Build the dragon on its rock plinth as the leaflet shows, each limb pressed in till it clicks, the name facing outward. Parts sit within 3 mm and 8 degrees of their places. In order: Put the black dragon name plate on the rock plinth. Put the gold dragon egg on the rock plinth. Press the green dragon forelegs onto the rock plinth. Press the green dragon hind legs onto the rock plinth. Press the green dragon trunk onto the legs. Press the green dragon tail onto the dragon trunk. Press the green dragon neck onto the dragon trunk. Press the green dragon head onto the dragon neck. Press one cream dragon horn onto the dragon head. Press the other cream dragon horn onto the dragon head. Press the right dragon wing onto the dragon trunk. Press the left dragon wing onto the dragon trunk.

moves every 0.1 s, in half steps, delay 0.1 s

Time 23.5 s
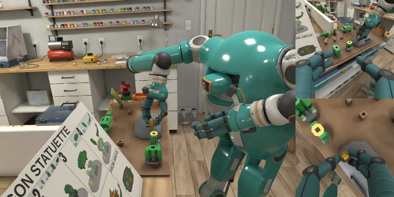C521 R498604461478594474423500564013t500484645i512515646m488514646e481565543 L535577400430543557561496579050t500534646i512467647m488467647e648574360

hold
R497504500506500495500
R496508499510500490500
R497508498
R500508497
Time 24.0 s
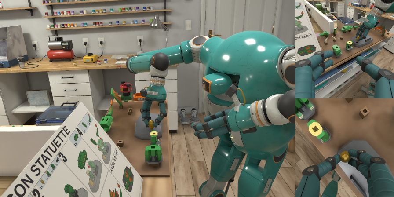C521 R497605461483596478423501563013t500484645i512515646m488514646e481565542 L535577400430543557561496579050t500534646i512467647m488467647e648574360

R500510500
R502512501
R500512500
R500514500
R500510500
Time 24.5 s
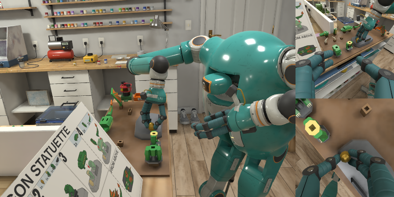C521 R497608461483596478423501563013t500484645i512515646m488514646e481566542 L535577400430543557561496579050t500534646i512467647m488467647e648574360

R500506500
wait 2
Rt500521491i500483493m500482493
Rt500507497i500494498m500494498
Rt500499500i500501500m500501500
R502496501t500498500i500502500m500502500
R505478506t500497500i500503500m500503500
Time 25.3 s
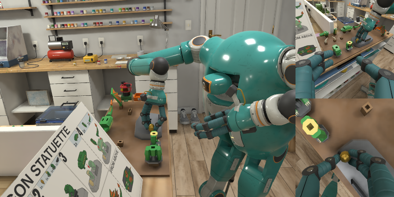C521 R497609461483596478423501563016t500482645i512516646m488515647e481567542 L535577400430543557561496579050t500534646i512467647m488467647e648574360

R509458511498502499500t500497500i500504500m500504500
R509450509496512495500t500488500i500512500m500514500
R506450502496526492500t500480500i500519500m500521500
R499458487495532489500t500481501i500519500m500520500
R495470477498532486500t500488500
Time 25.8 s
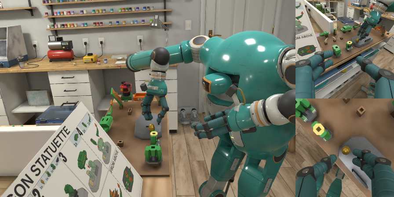C521 R499598462484596477429505571041t500470645i512528647m488528647e480562542 L535577400430543557561496579050t500534646i512467647m488467647e648574360

R490476469499530484500
R488478465500530483500
R489480460503530482500e497474463
R489484460506530482500e497462463
R489486460507528480500e501472461
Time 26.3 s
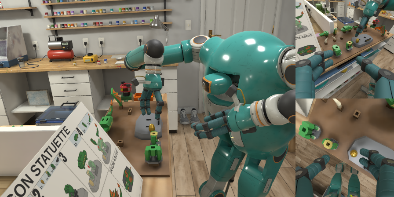C521 R497591453493598481457515589066t500458645i512541647m488541647e479556531 L535577400430543557561496579050t500534646i512467647m488467647e647574360

R488488462507528480500
R488490465509528480500
R489494467511526478500
R492498470512524479500e505486462
R494504474514524480500e504476466
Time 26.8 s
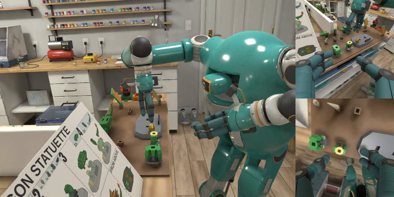C521 R494589444507599488482513597066t500458645i512541647m488541647e480554522 L535577400430543557561496579050t500534646i512467647m488467647e648574360

R498512479514524480500e508488469
R499518484514522480500
R504532491513518485500
R510544497510512490500
R508530499
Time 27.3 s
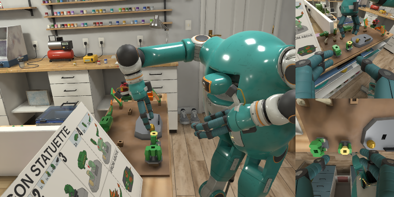C521 R494593439523597498504501600066t500458645i512541647m488541647e482553513 L535577400430543557561496579050t500534646i512467647m488467647e648574360

R503514500501502498500
hold
hold
hold
R508518499t500505500i500495500m500495500
